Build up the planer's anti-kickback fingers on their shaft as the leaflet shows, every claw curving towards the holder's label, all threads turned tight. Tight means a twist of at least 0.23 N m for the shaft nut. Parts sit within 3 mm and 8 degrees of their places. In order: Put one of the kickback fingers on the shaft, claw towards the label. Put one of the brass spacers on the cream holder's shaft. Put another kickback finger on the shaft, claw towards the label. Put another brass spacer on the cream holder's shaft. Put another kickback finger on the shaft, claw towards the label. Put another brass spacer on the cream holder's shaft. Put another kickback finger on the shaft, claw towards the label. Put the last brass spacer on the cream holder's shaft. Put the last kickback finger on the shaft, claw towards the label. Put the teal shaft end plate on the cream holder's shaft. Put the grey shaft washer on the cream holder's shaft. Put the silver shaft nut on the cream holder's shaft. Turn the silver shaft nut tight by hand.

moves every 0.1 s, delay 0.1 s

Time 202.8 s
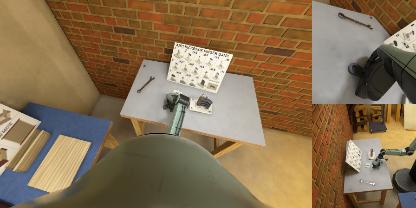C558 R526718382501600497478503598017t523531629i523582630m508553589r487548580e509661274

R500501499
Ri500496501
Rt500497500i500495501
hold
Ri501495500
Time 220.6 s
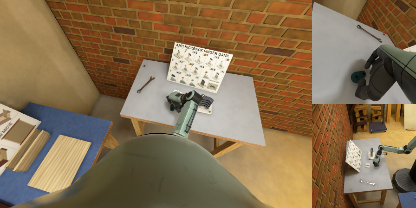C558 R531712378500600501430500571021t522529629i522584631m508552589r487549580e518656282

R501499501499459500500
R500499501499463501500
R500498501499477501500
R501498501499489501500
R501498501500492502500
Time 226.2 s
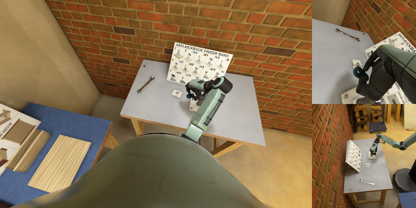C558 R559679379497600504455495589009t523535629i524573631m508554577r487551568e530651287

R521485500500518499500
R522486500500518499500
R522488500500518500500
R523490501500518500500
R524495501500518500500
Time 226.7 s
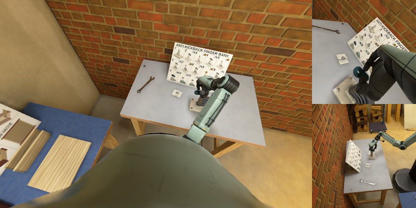C558 R572671379498600504492495600009t523535629i524573631m508554577r487551568e532651286

R524499501500518499500
R521505500500516499500
R517509500500514499500
R510511500500510500500
R504511500500506500500
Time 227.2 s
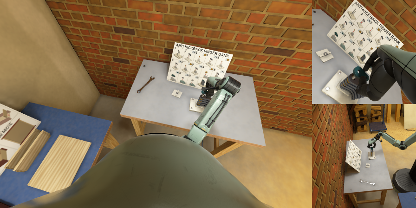C558 R582674379499600505520496598009t523535629i524573631m508554577r487551568e532651285

R500507500500503499500
R499502500
hold
hold
R500500500500500498500
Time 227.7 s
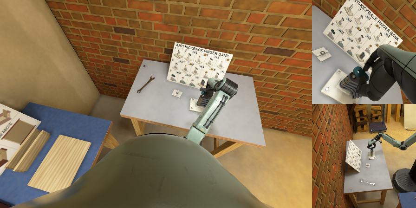C558 R583676379500600505523495597009t523535629i524573631m508554577r487551568e531652284

R501500500499499496500
R500500500499499494500
R500501500499499493500
R499505500
R500507500500500498500
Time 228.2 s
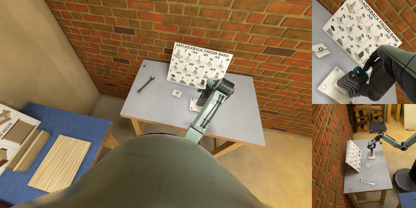C558 R583677379509600503521495598009t523535629i524573631m508554577r487551568e529653283

R500508500
R500508500
R499509500
R498510500
R498511500
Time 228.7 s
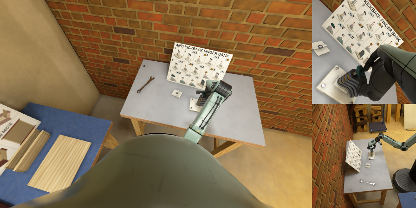C558 R584680380510599504521494598009t522535629i524573631m508554577r487551568e528654283

R498513500
R498512500
hold
hold
R497504500
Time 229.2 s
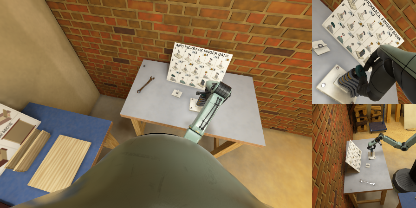C558 R584682380510599504521494598009t522535629i524573630m508554577r487551568e527654282

R497501500
R498498500
R498496500
R498496500
hold
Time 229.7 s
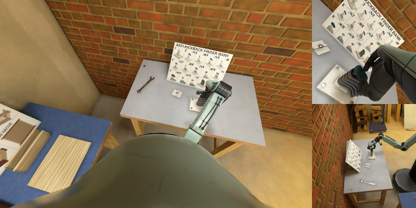C558 R584681379510599503521495598009t522536629i524573631m508554577r487551568e527654282

R498499500
hold
hold
R499499500501500499500
R499499500502500498500
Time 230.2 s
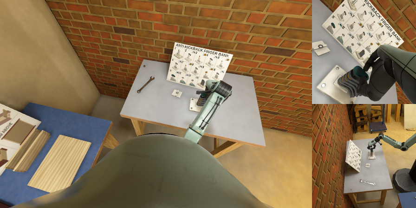C558 R583680379511599504521494598009t522536629i524573631m508554577r487551568e527654282

R499501500502500498500
R499503500
R499505500
R499505500
R499505500
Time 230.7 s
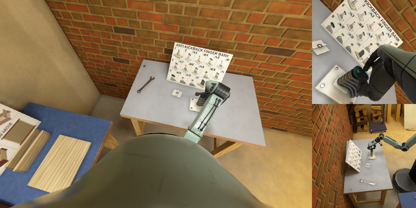C558 R583682380512599506521492597009t522535629i524573631m508554577r487551568e526655281

R499505500
R499505500t501504498i501491495m500500499r500501499
R499504500
hold
hold
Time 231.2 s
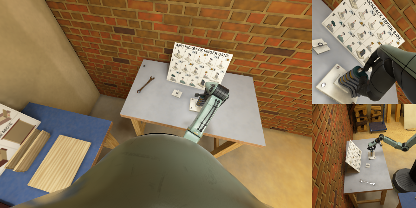C558 R584684380512599506521492597009t522535629i524573631m508554576r487552567e526655280

R499500500
hold
Rt501503499i501493497
Rt500501499i500498499
Rt500499500i500501500
R499499500
Rt500498500i500501500
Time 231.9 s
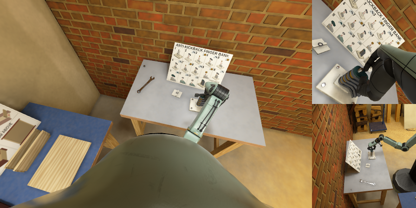C558 R583684380512599506521492597009t522535629i524573631m508554576r487552567e526655280

Ri500502500
Rt500496500i499507500m500499506r500498505
Rt500496500i499508500m500499507r500496508
R500499500t500498500m500500507r500497509
Rm500500507r500499507
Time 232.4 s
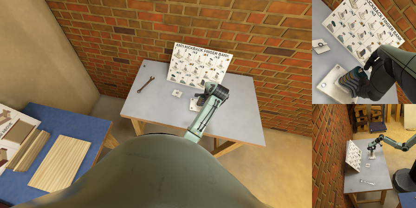C558 R583684380512599506521492597017t522530629i523581631m508553582r487549573e526655280

Ri500500499m500500506r500500505
R500496500t500502499i500498499m499500505
R500488500t501504499i501496499m500500501r500501500
R496480503t500501500i500499500m500500501r500500501
R488474508499502501500t500503499i500498499m500500499r500500499
